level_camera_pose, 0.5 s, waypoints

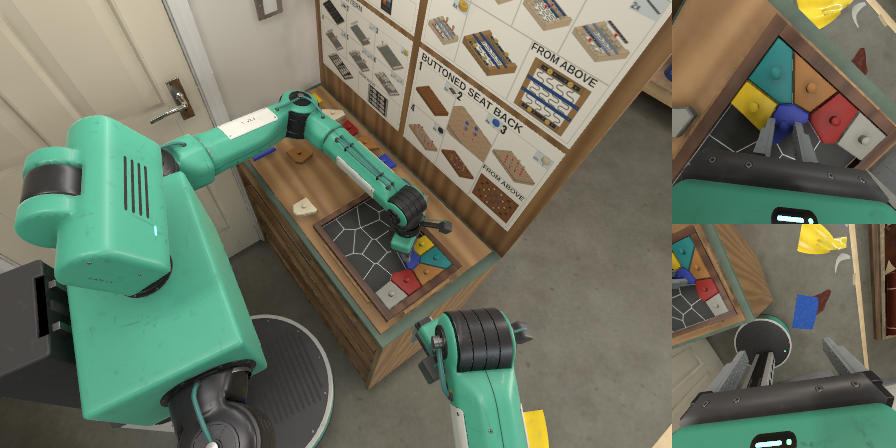R 155 667 111, 0 100 0, 44 0 -90, 110. L 177 913 453, 16 98 -8, -44 0 -90, 27. Base. Camera 965, -2 86 51, 100 2 0
R539667278500600500544500410110 L544728363516598492456500410027 B500500500

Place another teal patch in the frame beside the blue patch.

L543719366516598493456500410027
